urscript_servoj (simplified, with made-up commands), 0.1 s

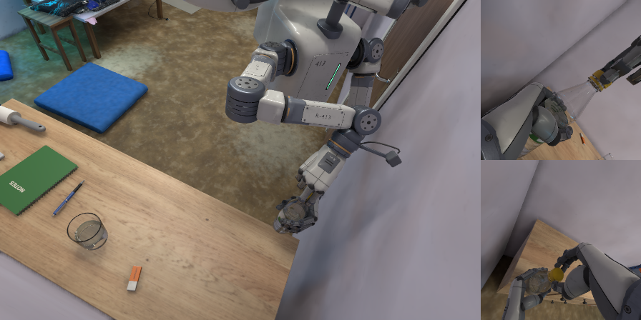R joints 105 43 -94 109 69 -115 117, 451 -220 242, -1 -6 -100, 51 -86 4, 22, tips 14 25 125, 24 63 125, 7 62 125, -10 43 56, -22 42 50. L joints 33 -1 -66 69 73 8 46, 455 -251 130, -1 -100 3, -100 1 -2, 26, tips 15 -13 123, 20 -59 125, 5 -49 126, -12 -56 121, -27 -68 109. Torso joints 586. Camera 649 -569 792, -50 32 -80, 34 93 15
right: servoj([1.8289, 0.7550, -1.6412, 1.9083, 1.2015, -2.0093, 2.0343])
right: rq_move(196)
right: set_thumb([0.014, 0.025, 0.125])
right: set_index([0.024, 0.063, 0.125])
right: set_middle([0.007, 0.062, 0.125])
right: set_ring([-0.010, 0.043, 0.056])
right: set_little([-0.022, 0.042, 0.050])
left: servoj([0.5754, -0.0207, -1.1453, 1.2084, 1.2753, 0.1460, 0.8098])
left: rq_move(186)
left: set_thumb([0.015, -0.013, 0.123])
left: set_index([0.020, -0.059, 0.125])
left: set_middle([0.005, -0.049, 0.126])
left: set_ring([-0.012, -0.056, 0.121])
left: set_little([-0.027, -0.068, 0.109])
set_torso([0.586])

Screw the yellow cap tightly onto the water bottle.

right: servoj([1.9064, 0.7015, -1.7559, 1.8414, 1.3026, -2.0019, 2.1752])
right: rq_move(236)
right: set_thumb([0.020, 0.060, 0.111])
right: set_index([0.021, 0.046, 0.119])
right: set_middle([0.006, 0.047, 0.118])
right: set_ring([-0.011, 0.043, 0.056])
right: set_little([-0.021, 0.042, 0.051])
left: servoj([0.5613, -0.0259, -1.1195, 1.2178, 1.2744, 0.1296, 0.7773])
left: rq_move(225)
left: set_thumb([0.015, -0.029, 0.122])
left: set_index([0.020, -0.049, 0.123])
left: set_middle([0.005, -0.041, 0.122])
left: set_ring([-0.012, -0.057, 0.121])
left: set_little([-0.027, -0.067, 0.108])
set_torso([0.585])
